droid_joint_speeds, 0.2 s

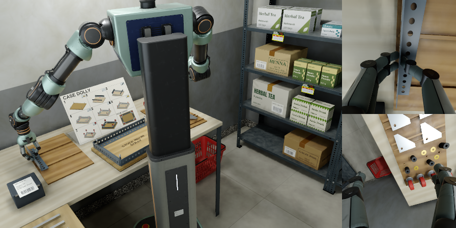R joints 20 10 90 10 -109 -90, 514 -300 221, 0 0 -100, 0 100 0, 126, tips 0 -75 146, 12 74 147, -12 74 147. L joints -4 47 51 56 -61 78, 301 633 41, 0 0 -100, 34 -94 0, 0, tips 0 9 146, 12 -7 148, -12 -7 148. Torso joints 917. Base. Camera -1138 329 895, 84 -28 -46, -34 -94 -6

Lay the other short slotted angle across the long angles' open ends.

[0.00, 0.00, 0.00, 0.00, 0.00, 0.00, 0.00, 0.000, 0.000, 0.000, 0.000, 0.000, 0.000, 0.000, 0.000, 0.000, 0.02, -0.01, -0.04, 0.00, 0.01, -0.03, 1.00, 0.000, -0.085, -0.047, 0.000, 0.063, -0.033, 0.000, 0.068, -0.033, 0.000, 0.000, 0.000, 0.00]
